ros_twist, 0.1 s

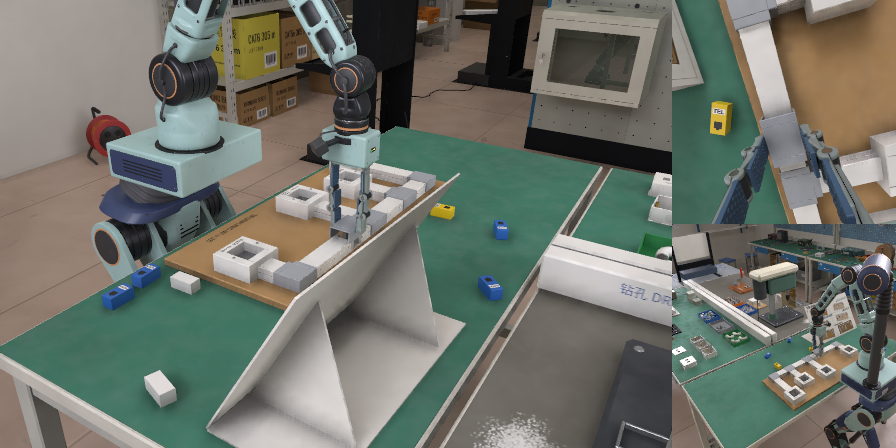R 424 21 77, 0 -1 -100, -100 0 0, 45. Base. Camera 975 -935 613, -46 77 -45, 85 53 2

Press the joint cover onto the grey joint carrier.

twist: {linear: {x: 0.000, y: 0.000, z: 0.000}, angular: {x: 0.00, y: 0.00, z: 0.00}}
gripper: {position: 0.034}
cmd_vel: {linear: {x: 0.000, y: 0.000}, angular: {z: 0.00}}
